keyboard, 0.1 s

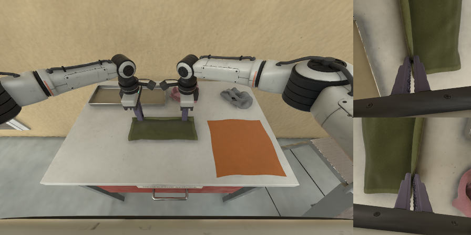R 37 499 394, 0 100 1, 1 -1 100, 6. L -169 499 394, 0 100 0, 0 0 -100, 7. Base. Head 0 52. Camera 1332, 0 79 62, 100 0 0

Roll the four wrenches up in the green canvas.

R> f3 L> f3
